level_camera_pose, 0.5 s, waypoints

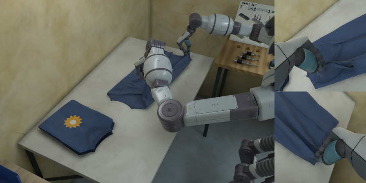R 353 1131 1720, 34 92 -18, -83 39 41, 0, tips 20 47 154, 31 61 154, 6 61 154. L 45 1046 1328, 20 97 -11, 84 -23 -49, 0, tips 22 -48 154, 31 -67 155, 6 -63 155. Base. Camera 1989, -1 66 75, 100 1 0
R588783680534592482417539541000t500500500i500500500m500500500 L511761582520597489584477451000t500500500i500500500m500500500 B500500500

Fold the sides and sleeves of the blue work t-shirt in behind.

R586784681539589477422545543000t504522492i498487495m500495498 L505769587526596488585472456000t502478492i499513495m500506497
